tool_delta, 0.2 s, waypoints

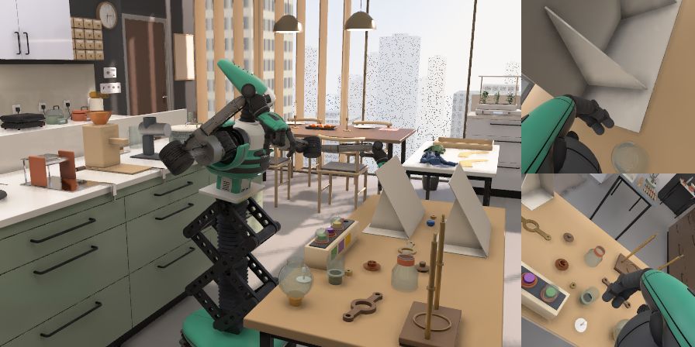R 61 293 1672, -1 100 0, 89 1 -45, 64, tips 15 7 124, 24 86 126, 7 86 125, -10 41 66, -22 39 59. L 612 614 2410, 0 100 -1, -37 0 93, 64, tips 15 -7 124, 24 -86 126, 6 -86 125, -10 -41 66, -21 -39 59. Base. Camera 1470, 0 21 98, 100 0 0

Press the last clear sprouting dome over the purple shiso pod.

R500500500500500500499t500500500i500501500m500500500r500500500l501501500 L499500507500500500501t500500500i500500500m500499500r500500500l500500500 B500500500
